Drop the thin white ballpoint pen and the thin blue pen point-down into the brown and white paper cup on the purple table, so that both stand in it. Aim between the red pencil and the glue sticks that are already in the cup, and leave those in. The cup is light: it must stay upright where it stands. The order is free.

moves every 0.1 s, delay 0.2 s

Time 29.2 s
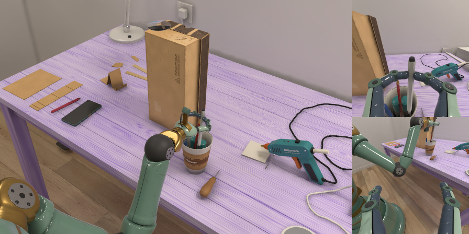C537 R496658327480534592598501521083t500450596i500549597e467679252 L515647447562506578577510437004t500509584i500494585e464691379

L498528503
L499525503
L499521502
L499517502
L499514502
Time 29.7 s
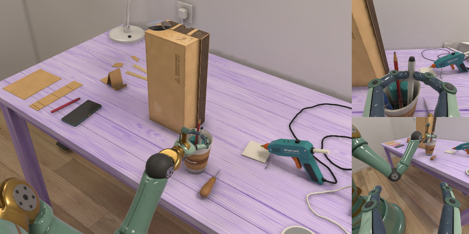C537 R496658327480534592598501521083t500450596i500549597e467679252 L515662448563506578577510437004t500509584i500494585e457698376

L499512501t500498499i500503498
L498507500t500499500i500501500
Lt500501500i500499500
Lt500503500i500497500
Lt500506500i500494500
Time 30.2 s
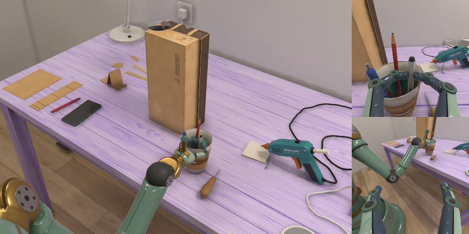C537 R496658327480534592598501521083t500450596i500549597e467679252 L515667448563506578577510437005t500509584i500493585e454700375

Lt500506500i500492500
hold
hold
L499500501
hold
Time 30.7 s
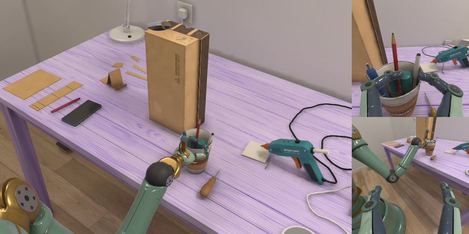C537 R496658327480534592598501521083t500450596i500549597e467679252 L515667448563506578577510437019t500516584i500486585e454700375

hold
L499499500
hold
hold
L498488498
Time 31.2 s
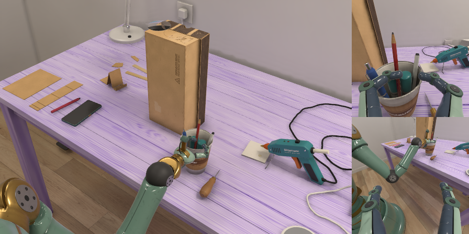C537 R496658327480534592598501521083t500450596i500549597e467679252 L515667449563506578577510437020t500516584i500485585e454700375

L496477496t500505500i500494500e508494505
L493469492499500502500t500512501i500488500
L489465488496500504500t500511501
L482465478489500508500
L476467470484500512500
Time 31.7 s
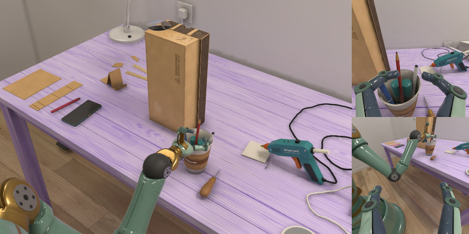C537 R496658327480534592598501521083t500450596i500549597e467679252 L512655445562510578577511437038t500525585i500476585e460696376

L475472469483500513500
L477478472484500512500
L483485479487500509500t500499499
L488490487491500506500
L494495494
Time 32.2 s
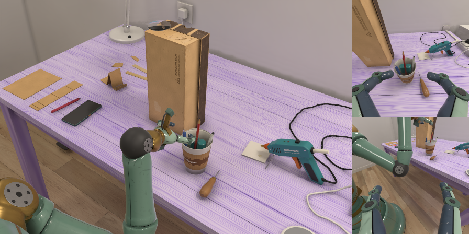C537 R496658327480534592598501521083t500450596i500549597e467679252 L501642430557543570575509434043t500528585i500473585e473679372

L498498498499500501500
L499499500
hold
hold
hold
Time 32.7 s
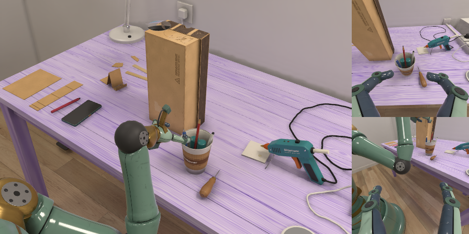C537 R496658327480534592598501521083t500450596i500549597e467679252 L499641428555547569574509434043t500527584i500473585e475677371

L499500501
L499501502
hold
hold
hold
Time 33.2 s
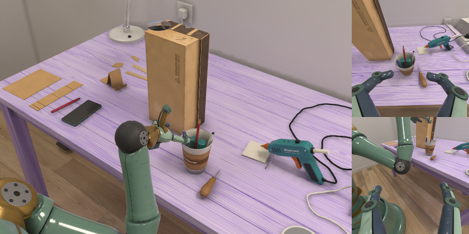C537 R496658327480534592598501521083t500450596i500549597e467679252 L499641429555547569574509434043t500527584i500473585e475677372

hold
hold
hold
hold
hold
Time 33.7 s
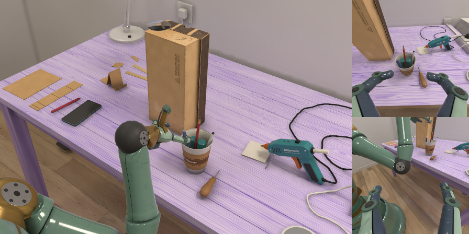C537 R496658327480534592598501521083t500450596i500549597e467679252 L499641429555547569574509434043t500527584i500473585e475677372

hold
hold
hold
hold
hold
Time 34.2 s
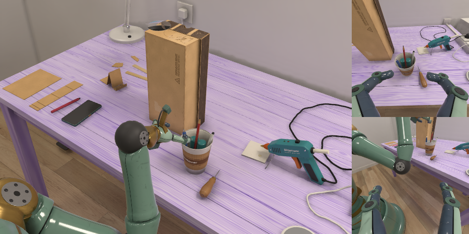C537 R496658327480534592598501521083t500450596i500549597e467679252 L499641429555547569574509434043t500527584i500473585e475677372

hold
hold
hold
hold
hold
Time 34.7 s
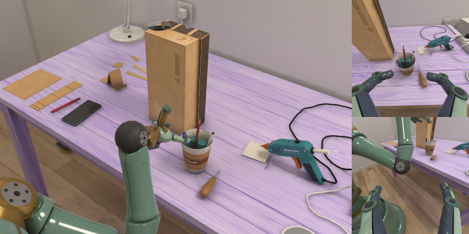C537 R496658327480534592598501521083t500450596i500549597e467679252 L499641429555547569574509434043t500527584i500473585e475677372

done
